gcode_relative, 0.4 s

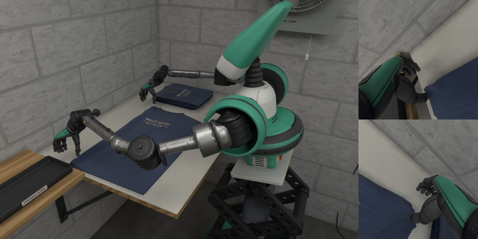R 730 -304 869, 0 -6 -100, 100 0 0, 62, tips 15 8 124, 21 85 126, 4 85 125, -12 86 121, -27 88 109. L 733 300 869, 0 5 -100, -100 0 0, 62, tips 15 -9 124, 21 -85 125, 4 -85 125, -13 -86 121, -28 -88 109. Base. Camera -143 984 1563, 40 -79 -47, -89 -46 1

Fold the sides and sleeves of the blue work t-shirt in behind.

T1 G91 G1 X-27.3 Y0.9 Z24.6 A0.0 B0.0 C0.0 S62.3
T2 G91 G1 X-27.1 Y-1.7 Z25.3 A0.0 B0.0 C0.0 S62.0
